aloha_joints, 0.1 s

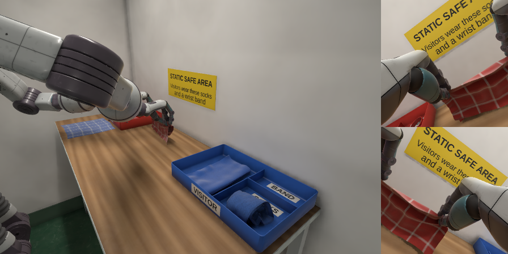R joints 73 42 -102 102 -14 -60 105, 754 -110 128, 56 3 -83, 83 5 56, 0, tips 21 47 154, 32 62 155, 6 59 154. L joints 32 28 -45 101 -18 -50 60, 759 83 132, 57 -3 -82, -82 5 -57, 0, tips 20 -47 154, 30 -62 155, 5 -60 154. Torso joints 570. Base. Camera 262 -967 477, 56 75 -36, 80 -59 1
[0.564, 0.489, -0.782, 1.767, -0.320, -0.876, 1.042, 0.00, 0.020, -0.047, 0.154, 0.030, -0.062, 0.155, 0.005, -0.060, 0.154, 1.278, 0.727, -1.778, 1.786, -0.253, -1.043, 1.828, 0.00, 0.021, 0.047, 0.154, 0.032, 0.062, 0.155, 0.006, 0.059, 0.154, 0.570, 0.000, 0.000, 0.000]

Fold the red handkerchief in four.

[0.534, 0.503, -0.787, 1.804, -0.346, -0.888, 1.060, 0.00, 0.026, -0.083, 0.138, 0.028, -0.039, 0.144, 0.007, -0.050, 0.148, 1.266, 0.741, -1.788, 1.824, -0.275, -1.073, 1.838, 0.00, 0.025, 0.083, 0.139, 0.028, 0.040, 0.145, 0.007, 0.050, 0.148, 0.570, 0.000, 0.000, 0.000]
